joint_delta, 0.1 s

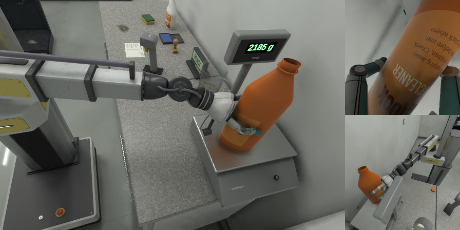R joints -73 109 109 -44 -18 -48, 362 838 233, 48 85 -22, -87 48 -5, 83, tips 0 -44 149, 41 33 146, -46 26 147. Torso joints 676. Camera 613 447 660, -58 28 -77, 30 95 12

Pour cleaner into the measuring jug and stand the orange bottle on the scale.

R498501501505496496498t500498500i500498500m499498500
